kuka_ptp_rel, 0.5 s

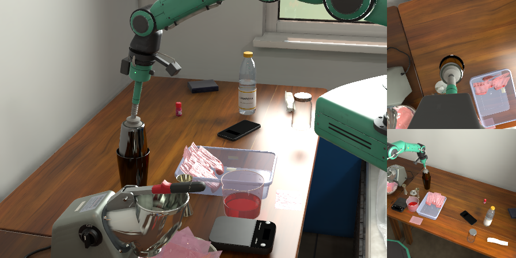R joints -35 65 4 49 0 50 -1, 593 378 229, 18 13 -98, 58 -81 0, 0. Torso joints 828. Camera -673 908 816, 80 -45 -41, -50 -87 -2

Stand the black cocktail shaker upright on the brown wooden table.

PTP_REL {A1 -0.09, A2 -0.89, A3 0.33, A4 0.93, A5 -0.06, A6 -0.40, A7 0.10}
GRIP(40.0)
